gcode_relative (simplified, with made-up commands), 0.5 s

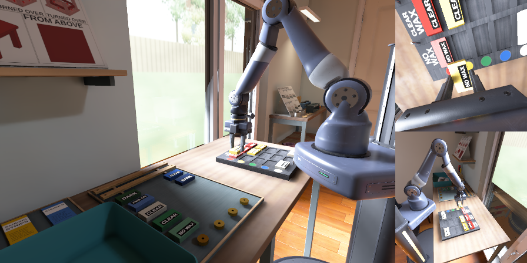R 312 -285 87, 1 0 -100, -71 71 0, 39. Base. Camera 603 597 395, -12 -96 -24, -99 13 -1

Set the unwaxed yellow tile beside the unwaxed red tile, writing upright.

G91 G1 X-51.0 Y-21.7 Z-29.1 A0.0 B0.0 C0.0 S30.0
